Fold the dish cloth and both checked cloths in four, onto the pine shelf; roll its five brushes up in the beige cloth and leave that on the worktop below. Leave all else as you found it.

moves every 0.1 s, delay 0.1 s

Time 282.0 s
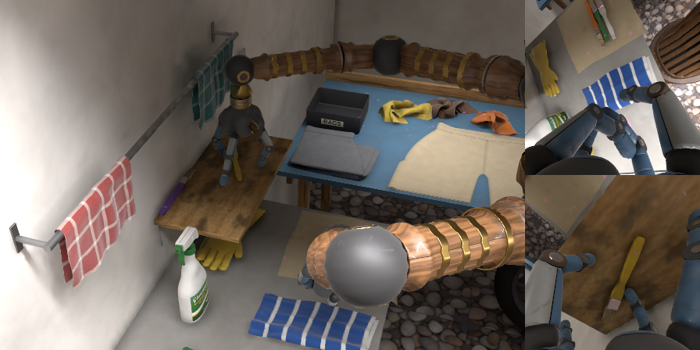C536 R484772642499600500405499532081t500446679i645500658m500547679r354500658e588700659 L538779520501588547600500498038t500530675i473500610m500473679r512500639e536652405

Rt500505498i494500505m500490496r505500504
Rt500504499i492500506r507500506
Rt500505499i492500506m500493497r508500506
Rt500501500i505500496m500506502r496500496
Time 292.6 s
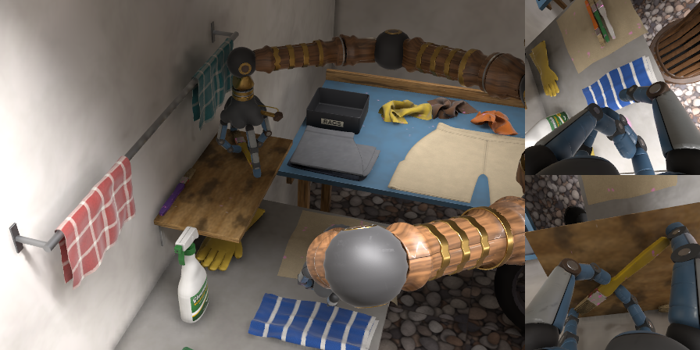C536 R485768647500600500405500470018t500482663i623500673m500519663r378500675e590697661 L538779520501588547600500498038t500530675i473500610m500473679r512500639e536652405

hold
R508496496
R514493492
R517491490m500495497
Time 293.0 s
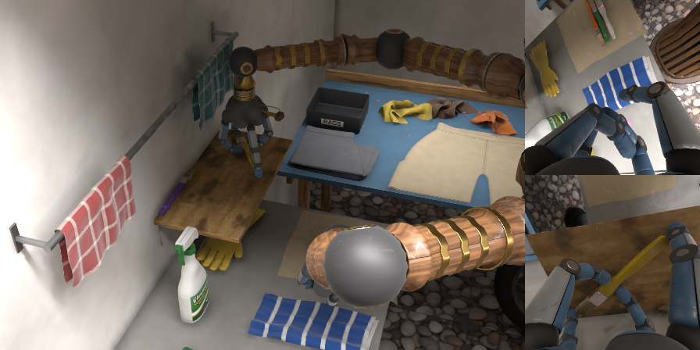C536 R487767645500600500405500470018t500482663i624500673m500519663r376500673e591697662 L537779520501588547600500498038t500530675i473500610m500473679r512500639e536652405

R518490488r501500501
R519490488i499500500r502500501e509497507
R520492487t500504497i498500501m500494496r503500502e508495507
R521495487500502500500i497500501r505500502e507500506
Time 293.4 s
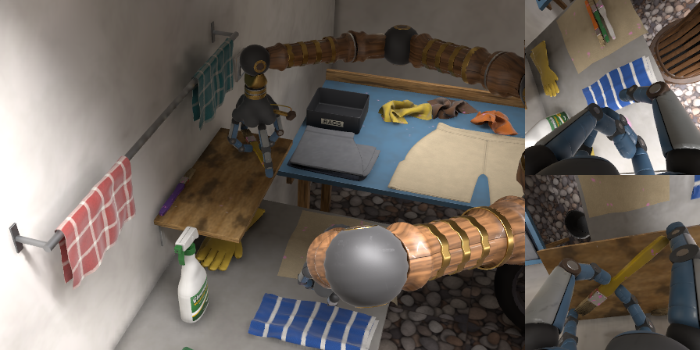C536 R494764641499600500405499470018t500482663i624500673m500519663r377500674e596696667 L538779520501588547600500498038t500530675i473500610m500473679r512500639e536652405

R521497486500505499500i495500502r505500502e508504505
R522499486499509499500m500494497e508505505
R523500485499511500500i494500503r503500501
R523501485499511500500
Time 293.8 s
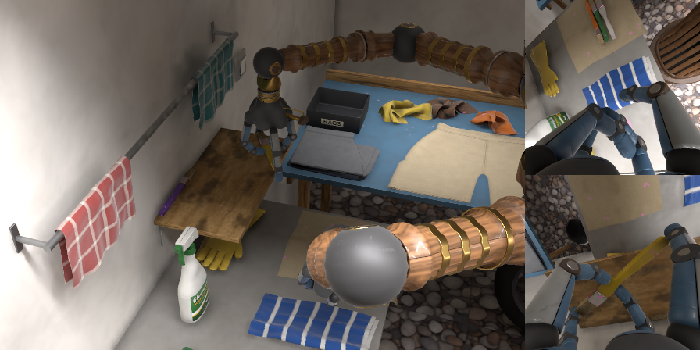C536 R504763634499600500402499480017t500482663i621500674m500519663r382500676e602696671 L538779520501588547600500498038t500530675i473500610m500473679r512500639e536652405

R523502484499512499500
R524503484500513499500
R524503484500513500500e508505504
R524504483499513500500e509507504
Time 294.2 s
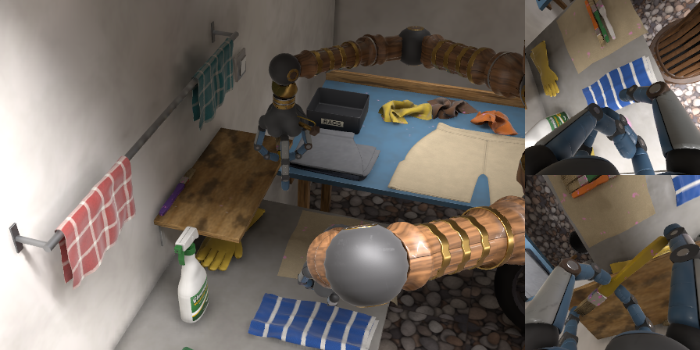C536 R514764627499600501400499499017t500482663i621500675m500519663r383500676e607700674 L538779520501588547600500498038t500530675i473500610m500473679r512500639e536652406

R525505483499513500500e508509503
R525506483499514499500e507510502
R526506484499514499500e508511502
R527507484500512500500e510511503
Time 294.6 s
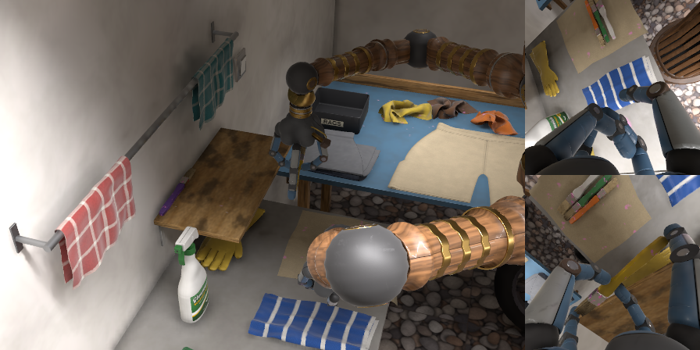C536 R524767619498600500402498521017t500482663i621500675m500519663r383500676e612703676 L538779520501588547600500498038t500530675i473500610m500473679r512500639e536652406

R528509483500509500500e509511502
R530512483499505499500e510512502
R531515482
R532519482
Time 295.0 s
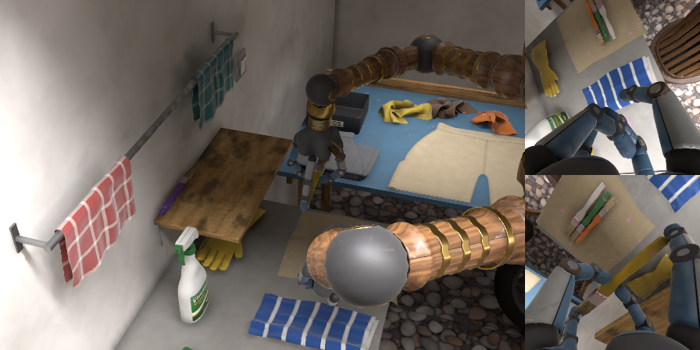C536 R537772612498600500405498532017t500482663i621500675m500519663r383500676e618708678 L538779520501588547600500498038t500530675i473500610m500473679r512500639e536652406

R532523482500500500500
R531525482e510517499
R529526484e509516498
R526527486e510517498
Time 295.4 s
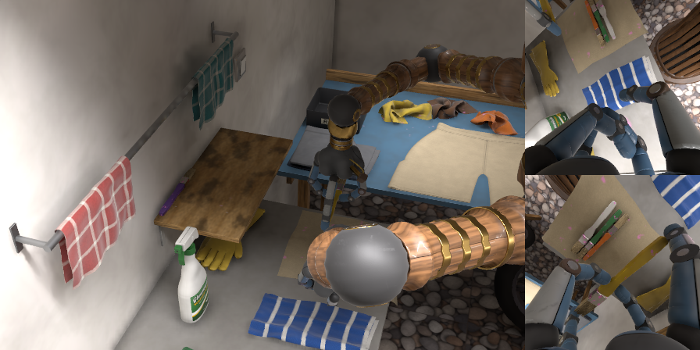C536 R550783604498600500405498532017t500482663i621500675m500519663r383500676e624716678 L538779520501588547600500498038t500530675i473500610m500473679r512500639e536652406

R524526488
R521525490
R518525493
R515525495
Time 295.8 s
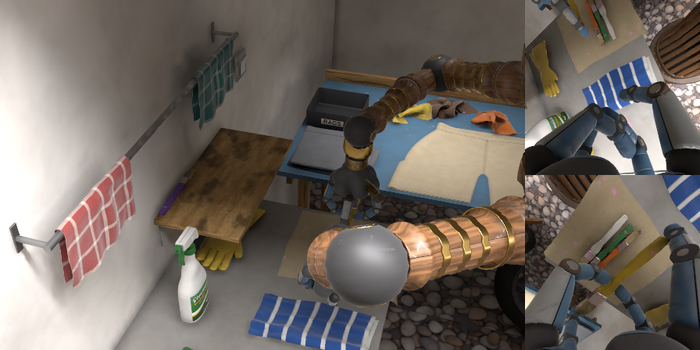C536 R559793599498600500405498532017t500482663i621500675m500519663r383500676e629724677 L538779520501588547600500498038t500530675i473500610m500473679r512500639e536652406

R513524495
R512523496e505509497
R510522497
R508521498
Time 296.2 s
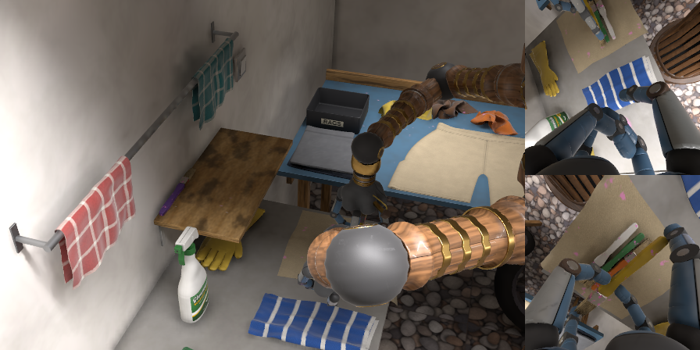C536 R565805597499600500405499532017t500482663i621500675m500519663r383500676e633729676 L538779520501588547600500498038t500530675i473500610m500473679r512500639e535652406

R508521498
R506519498
R505515499
R504508499
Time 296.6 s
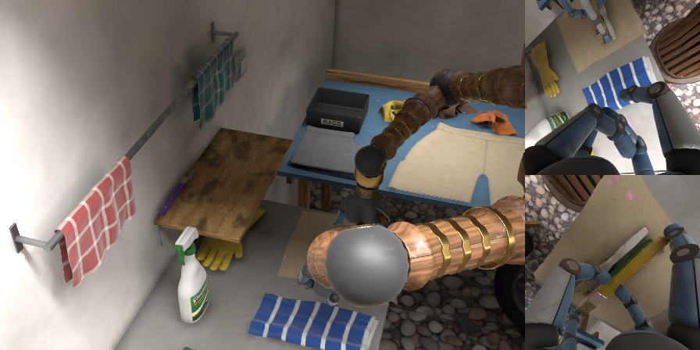C536 R568815596499600500405499532017t500482663i621500675m500519663r383500676e636734675 L538779520501588547600500498038t500530675i473500610m500473679r512500639e535652406

hold
hold
R501500500
R501502500
R501504499
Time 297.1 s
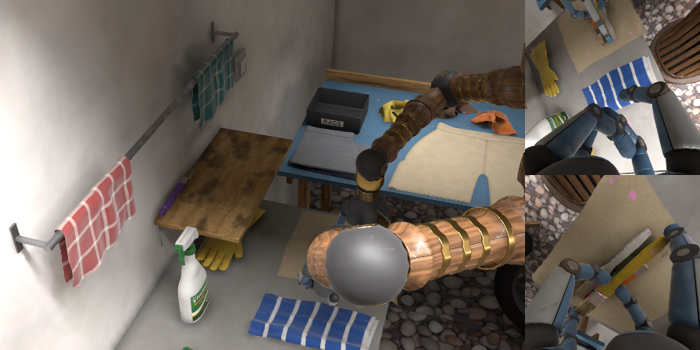C536 R568817596499600500405499532017t500482663i620500675m500519663r383500676e637735674 L538779520501588547600500498038t500530675i473500610m500473679r512500639e535652406

R501505499
R501505500
R501504500
R501504500
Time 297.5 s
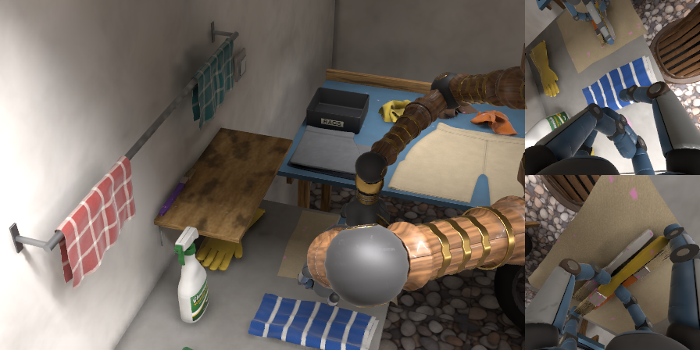C536 R568819596499600500405499532017t500482663i620500675m500519663r383500676e637736674 L538779520501588547600500498038t500530675i473500610m500473679r512500639e535652406

R501505500
R501505500
Rt500503498m501493495
hold
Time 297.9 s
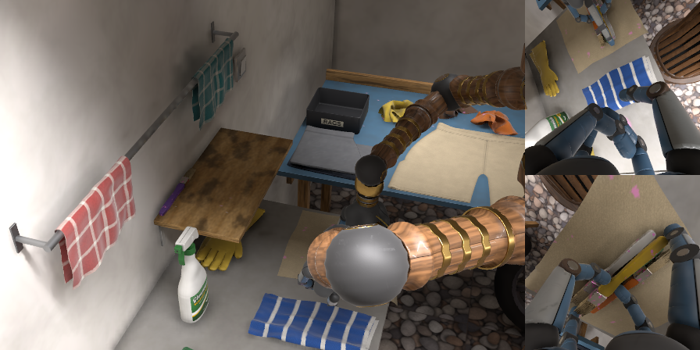C536 R568822596499600500405499532017t500482663i620500675m500519663r383500676e638737673 L538779520501588547600500498038t500530675i473500610m500473679r512500639e535652406

hold
Rt500502499i497500501m500497498r501500501
Rt500501500i499500500m500500501r500501500
R501500500t500499500i500500501m500501500r501500500
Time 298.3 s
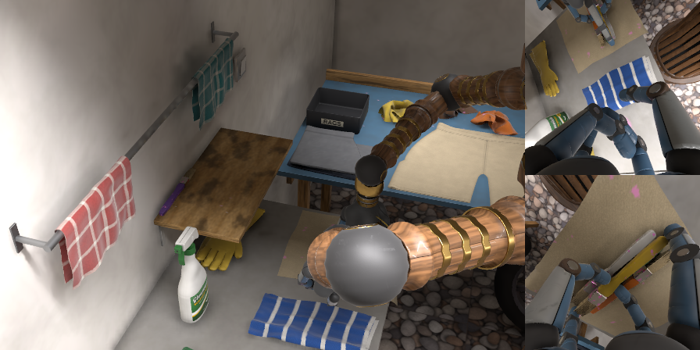C536 R568822596499600500405499532017t500482663i621500675m500519662r383499676e638737673 L538779520501588547600500498038t500530675i473500610m500473679r512500639e535652406

Rt500498500i500500501m500502500r501500500
Rt500497499i499500501m500502499
Rt500497499i500500499m500503499
Rt500493500i510500494m500506500r489500495
